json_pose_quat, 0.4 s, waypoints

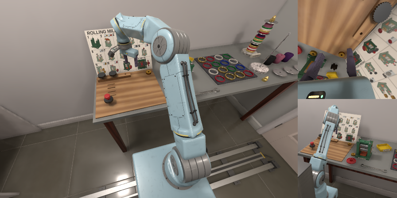R 644 140 161, 0 0 -100, 72 70 0, 61. Base. Camera 13 166 557, 61 -16 -78, -25 -97 0
{"arm": {"position": [0.644, 0.140, 0.161], "rotation": [0.001, -0.388, -0.922, 0.001], "gripper": 0.061}, "base": [0.000, 0.000, 0.000]}

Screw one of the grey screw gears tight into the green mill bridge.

{"arm": {"position": [0.676, 0.232, 0.124], "rotation": [0.002, -0.047, -0.999, -0.002]}}
